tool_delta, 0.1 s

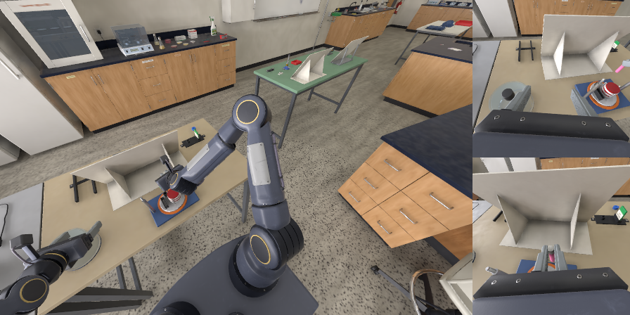R -315 574 407, -63 54 55, 66 0 75, 12. L -502 543 159, -32 57 76, 92 0 39, 81. Base. Head -37 49. Camera 743, 0 75 66, 100 0 0

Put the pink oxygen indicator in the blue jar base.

R474465520500500500489 L500499501 B500500500 E500500
